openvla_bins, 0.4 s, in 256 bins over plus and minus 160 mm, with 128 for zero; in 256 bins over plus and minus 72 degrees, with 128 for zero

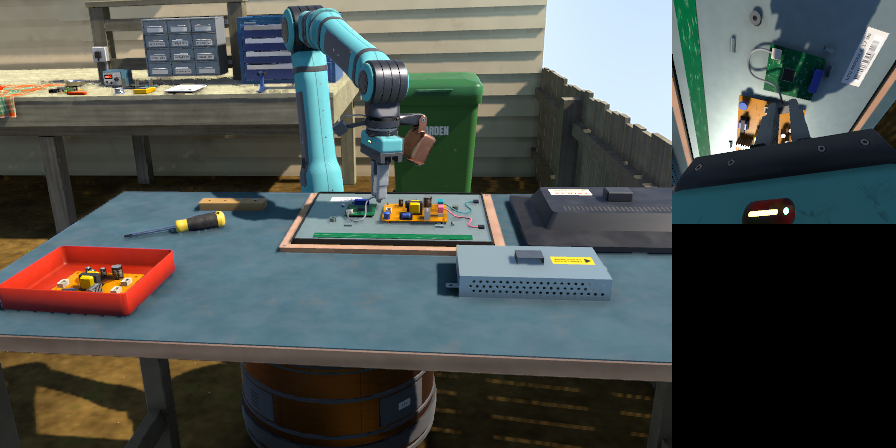R 89 -67 1326, -2 95 32, -32 -31 90, 16. Base. Camera 1296, -4 -94 -33

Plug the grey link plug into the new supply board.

137 132 117 129 158 135 0 128 128 128
